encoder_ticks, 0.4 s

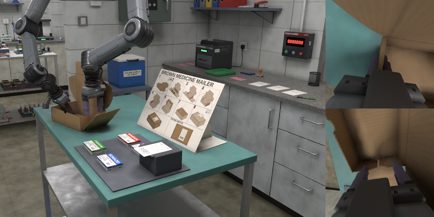R joints -26 31 -85 100 47 -57 -46, -77 -95 82, 0 1 -100, 100 -2 0, 72. L joints -27 20 -91 66 69 -22 42, -44 131 27, 54 1 -84, -8 -99 -7, 15. Torso joints 756. Base. Camera -1092 -1242 560, 77 56 -29, 59 -81 1
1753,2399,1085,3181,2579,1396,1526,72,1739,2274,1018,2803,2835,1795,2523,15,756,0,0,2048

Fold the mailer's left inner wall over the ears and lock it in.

1751,2401,1091,3176,2567,1394,1532,72,1741,2256,1024,2751,2824,1822,2560,0,754,0,0,2048
